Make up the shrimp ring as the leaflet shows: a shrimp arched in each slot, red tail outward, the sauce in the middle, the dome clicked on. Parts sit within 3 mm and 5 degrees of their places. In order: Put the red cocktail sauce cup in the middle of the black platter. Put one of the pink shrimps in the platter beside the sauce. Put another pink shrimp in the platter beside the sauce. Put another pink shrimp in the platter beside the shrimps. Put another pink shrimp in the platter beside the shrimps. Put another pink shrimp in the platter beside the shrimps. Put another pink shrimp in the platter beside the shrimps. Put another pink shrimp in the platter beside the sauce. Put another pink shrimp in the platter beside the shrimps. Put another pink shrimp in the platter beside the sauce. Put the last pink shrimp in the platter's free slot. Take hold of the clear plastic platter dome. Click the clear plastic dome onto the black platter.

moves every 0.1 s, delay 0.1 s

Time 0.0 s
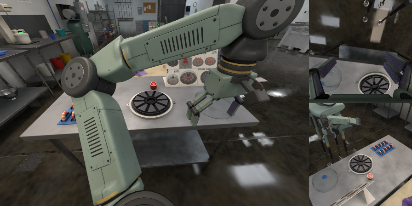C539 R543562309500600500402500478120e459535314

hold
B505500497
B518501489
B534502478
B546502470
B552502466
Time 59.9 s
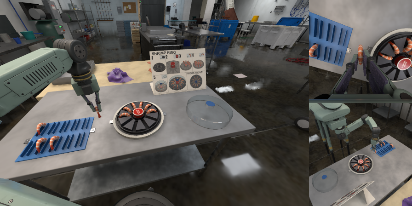C539 R434586347499600500583500555012e417542260

R557501504500484499500e506499522
R557501504500484499500e506502526
R556500504500485499500e508502529
R557500504500484499500e510504533
R557500504500484500500e514501534
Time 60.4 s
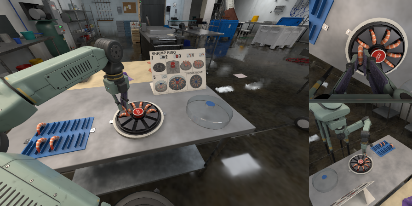C539 R465586350500600500564500577012e420542273

R555502504500485500500e515505536
R549509503500486499500e515505532
R543518503500488499500e514502525
R525523502500493499500e507503514
R508523501500497499500e499507505
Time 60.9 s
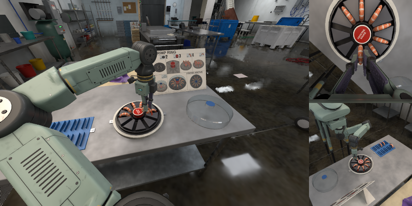C539 R492590351499600500542500591012e428543290

R500515500e496507500
Re498503500
hold
hold
R500508499
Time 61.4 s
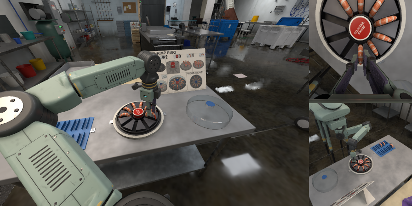C539 R494596352500600500539500592012e427545292

R500514499
R500516500
R500514500500500500512
R500509500
R500504500
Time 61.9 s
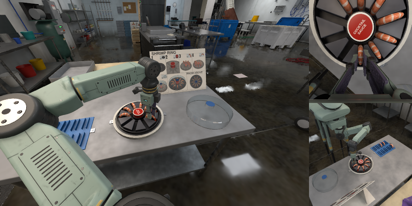C539 R494603351500600500539500592013e427548292

hold
hold
hold
R500486500
R497473499500501500500
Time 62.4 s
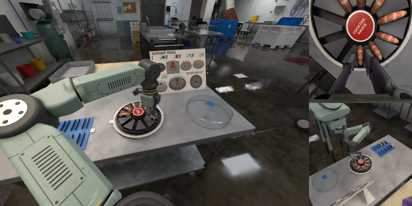C539 R494603351500600500539500592024e426548292

R485470495500504500500
R470476491500508500500
R458486487500511500500e480509471
R452496485500512500500e477517468
R449501484500513500500
